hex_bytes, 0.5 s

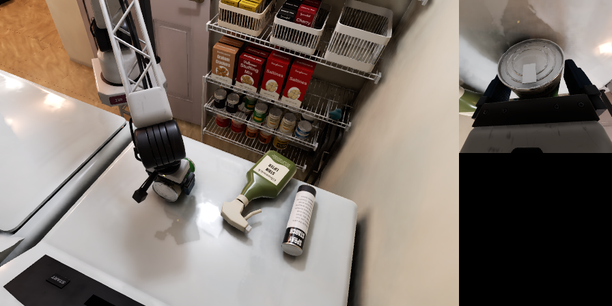R -94 670 430, 6 99 14, -93 0 38, 94. Camera 1661, 7 78 62, 100 -9 0

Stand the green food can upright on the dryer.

80380180F8008008006CF
